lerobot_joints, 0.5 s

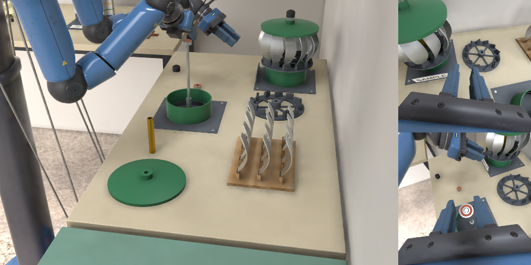R joints -33 3 124 26 -83 152, 425 121 273, 29 71 -64, 93 -38 0, 37. L joints 27 5 102 43 -72 118, 585 309 186, 74 -35 -57, -50 -86 -13, 24. Torso joints 803. Base. Camera 424 -1307 750, 2 87 -50, 100 -3 -1
{"right_j1.pos": -32.5, "right_j2.pos": 3.1, "right_j3.pos": 123.8, "right_j4.pos": 26.3, "right_j5.pos": -83.5, "right_j6.pos": 152.4, "right_grip.pos": 39, "left_j1.pos": 26.8, "left_j2.pos": 4.6, "left_j3.pos": 102.2, "left_j4.pos": 42.9, "left_j5.pos": -71.5, "left_j6.pos": 118.3, "left_grip.pos": 25, "t1.pos": 802.7, "forward.pos": 0.0, "left.pos": 0.0, "turn_left.pos": 0.0}

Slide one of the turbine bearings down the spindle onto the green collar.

{"right_j1.pos": -32.5, "right_j2.pos": 3.0, "right_j3.pos": 123.7, "right_j4.pos": 26.3, "right_j5.pos": -83.3, "right_j6.pos": 152.3, "right_grip.pos": 15, "left_j1.pos": 26.8, "left_j2.pos": 4.6, "left_j3.pos": 102.2, "left_j4.pos": 42.9, "left_j5.pos": -71.5, "left_j6.pos": 118.3, "left_grip.pos": 25, "t1.pos": 802.7, "forward.pos": 0.0, "left.pos": 0.0, "turn_left.pos": 0.0}
